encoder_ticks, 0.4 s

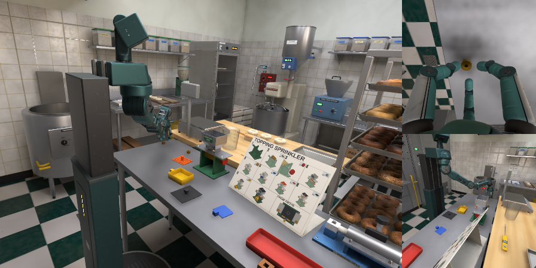R joints -44 53 52 11 -66 162, 518 442 51, 0 -1 -100, -49 -87 0, 38, tips 0 -27 153, 23 13 152, -24 14 153. Torso joints 655. Base. Camera -368 -886 634, 65 69 -32, 74 -67 6
1552,2646,2642,2177,1292,3893,38,0,-27,153,23,13,152,-24,14,153,655,0,0,2048

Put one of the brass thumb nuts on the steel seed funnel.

1549,2652,2576,2185,1351,3884,38,0,-28,153,23,14,152,-24,14,153,655,0,0,2048
